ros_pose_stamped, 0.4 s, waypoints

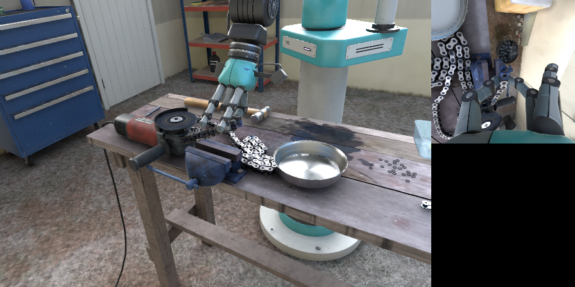R 527 398 135, 36 23 -90, 70 57 43, 6, tips 0 -11 121, 19 72 119, 0 9 123, -19 72 119. Camera 716 899 404, -25 -83 -50, -94 34 -8
pose: {position: {x: 0.5272, y: 0.3982, z: 0.1350}, orientation: {x: 0.426, y: 0.877, z: 0.189, w: 0.114}}
gripper: {position: 0.0057}
thumb: {thumb_x: 0.0000, thumb_y: -0.0111, thumb_z: 0.1206}
index: {index_x: 0.0193, index_y: 0.0720, index_z: 0.1194}
middle: {middle_x: 0.0000, middle_y: 0.0095, middle_z: 0.1228}
ring: {ring_x: -0.0193, ring_y: 0.0720, ring_z: 0.1194}

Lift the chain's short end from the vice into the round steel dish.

pose: {position: {x: 0.5292, y: 0.3722, z: 0.1640}, orientation: {x: 0.425, y: 0.878, z: 0.186, w: 0.115}}
gripper: {position: 0.0000}
thumb: {thumb_x: 0.0000, thumb_y: 0.0098, thumb_z: 0.1097}
index: {index_x: 0.0193, index_y: 0.0755, index_z: 0.1166}
middle: {middle_x: 0.0000, middle_y: -0.0236, middle_z: 0.0998}
ring: {ring_x: -0.0193, ring_y: 0.0755, ring_z: 0.1166}
